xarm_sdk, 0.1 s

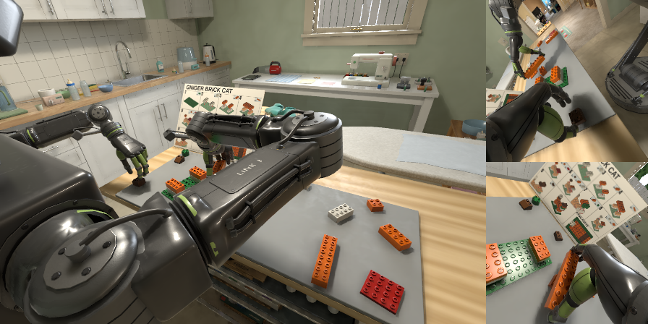R 491 18 81, -1 0 -100, 93 37 -1, 96, tips 15 -23 117, 21 116 118, 4 115 120, -12 110 120, -28 107 100. L 387 300 59, 1 -3 -100, -6 100 -3, 46, tips 15 -16 124, 24 -77 125, 6 -77 125, -10 -40 66, -21 -39 59. Base. Camera 0 -407 490, 72 47 -51, 52 -86 -6
right.set_servo_cartesian([491.0, 18.0, 80.9, -179.6, 0.0, 112.0])
right.set_gripper_position(850)
right.move_thumb(15.1, -22.9, 117.4)
right.move_index(21.3, 116.4, 118.1)
right.move_middle(4.4, 115.2, 120.2)
right.move_ring(-12.1, 109.5, 120.1)
right.move_little(-27.7, 106.8, 100.5)
left.set_servo_cartesian([386.8, 299.5, 59.5, -178.4, 0.4, -176.7])
left.set_gripper_position(404)
left.move_thumb(14.9, -16.2, 124.1)
left.move_index(23.8, -76.6, 125.0)
left.move_middle(6.0, -77.0, 125.4)
left.move_ring(-10.1, -40.4, 65.6)
left.move_little(-21.2, -39.4, 59.2)
base.move(0.0, 0.0, 0.0)

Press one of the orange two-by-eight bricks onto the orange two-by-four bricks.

right.set_servo_cartesian([481.1, 49.1, 84.2, -179.6, 0.1, 102.7])
right.move_thumb(13.1, -8.4, 121.4)
right.move_index(20.3, 99.4, 124.1)
right.move_middle(4.9, 102.2, 122.9)
right.move_ring(-12.1, 109.3, 120.1)
right.move_little(-27.7, 107.2, 100.9)
left.set_servo_cartesian([386.8, 299.6, 59.4, -178.4, 0.4, -176.7])
left.set_gripper_position(403)
left.move_thumb(14.9, -16.3, 124.1)
left.move_index(24.0, -77.2, 125.0)
left.move_middle(5.7, -76.5, 124.6)
left.move_ring(-10.2, -40.4, 64.9)
left.move_little(-20.9, -39.9, 58.4)
base.move(0.0, -0.2, 0.0)
